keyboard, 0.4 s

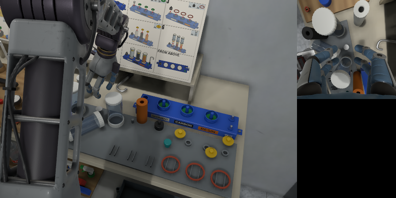R -157 622 653, -25 97 -2, 49 14 86, 42, tips 18 -29 147, 18 29 147, -18 28 146, -18 -28 146. Camera 748, 1 72 70, 100 -2 0

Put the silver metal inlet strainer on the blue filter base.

> a16 f59 k1 e6 j1
